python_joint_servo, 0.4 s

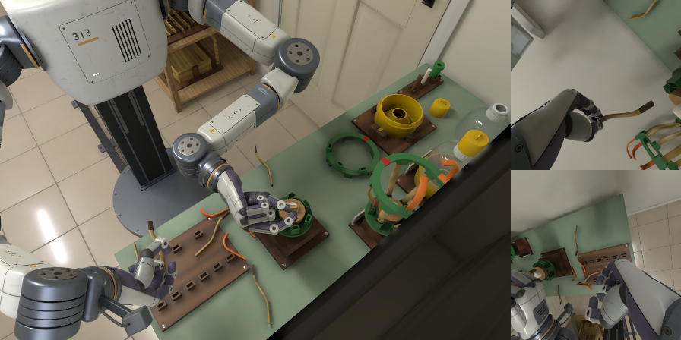R joints 69 33 -47 73 -84 102 -89, 584 -126 211, -45 82 -36, 37 -20 -91, 14, tips 17 27 106, 18 67 108, 7 43 74, -10 40 66, -21 39 59. L joints 75 19 -90 101 -15 -94 -5, 656 83 233, 66 75 7, -75 65 9, 0, tips 15 -41 123, 23 -54 125, 6 -53 125, -10 -43 56, -22 -42 51. Torso joints 636. Base. Camera 836 -132 812, -43 32 -85, 60 80 0
right.servo_j([1.208, 0.574, -0.816, 1.282, -1.474, 1.781, -1.547])
right.gripper.move(0.014)
right.move_thumb(0.017, 0.027, 0.106)
right.move_index(0.018, 0.067, 0.108)
right.move_middle(0.007, 0.043, 0.074)
right.move_ring(-0.010, 0.040, 0.066)
right.move_little(-0.021, 0.039, 0.059)
left.servo_j([1.307, 0.335, -1.571, 1.764, -0.261, -1.642, -0.083])
left.gripper.move(0.000)
left.move_thumb(0.015, -0.041, 0.123)
left.move_index(0.023, -0.054, 0.125)
left.move_middle(0.006, -0.053, 0.125)
left.move_ring(-0.010, -0.043, 0.056)
left.move_little(-0.022, -0.042, 0.051)
torso.move(0.636)
base.move(0.000, 0.000, 0.000)

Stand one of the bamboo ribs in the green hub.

right.servo_j([1.206, 0.574, -0.816, 1.283, -1.475, 1.779, -1.547])
right.move_thumb(0.017, 0.026, 0.106)
right.move_index(0.018, 0.068, 0.108)
right.move_little(-0.020, 0.039, 0.058)
left.servo_j([1.260, 0.298, -1.521, 1.659, -0.298, -1.694, 0.018])
left.move_thumb(0.023, -0.091, 0.085)
left.move_index(0.016, -0.025, 0.108)
left.move_middle(0.004, -0.025, 0.105)
left.move_ring(-0.011, -0.043, 0.055)
left.move_little(-0.021, -0.041, 0.051)
torso.move(0.637)
